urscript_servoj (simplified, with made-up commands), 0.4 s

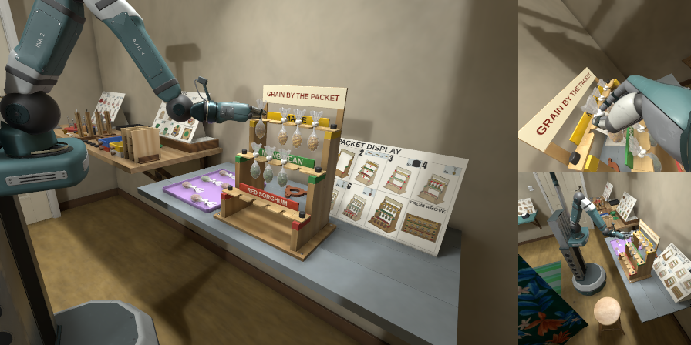R joints 21 21 129 -54 88, 631 -186 368, 96 27 -10, 27 -96 -3, 8, tips 16 31 125, 15 62 125, 6 45 62. Torso joints 599. Base. Camera 198 -866 446, 51 79 -33, 85 -53 4
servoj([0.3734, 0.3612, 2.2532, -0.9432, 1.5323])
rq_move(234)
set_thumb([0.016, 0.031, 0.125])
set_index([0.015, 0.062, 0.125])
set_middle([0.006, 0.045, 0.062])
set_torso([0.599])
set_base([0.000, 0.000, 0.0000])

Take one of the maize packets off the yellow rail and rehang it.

servoj([0.3467, 0.3905, 2.2181, -0.8814, 1.5019])
rq_move(255)
set_thumb([0.016, 0.040, 0.122])
set_index([0.016, 0.053, 0.123])
set_middle([0.006, 0.045, 0.063])
set_base([0.000, 0.000, 0.0002])
